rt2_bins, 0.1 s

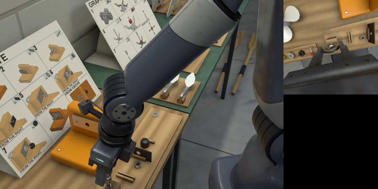R 413 -82 121, 19 -12 -97, -53 -85 0, 48. Base. Camera 410 379 666, -14 -79 -59, -98 17 -1

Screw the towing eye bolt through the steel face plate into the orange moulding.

0 128 128 145 127 128 141 167 128 128 128
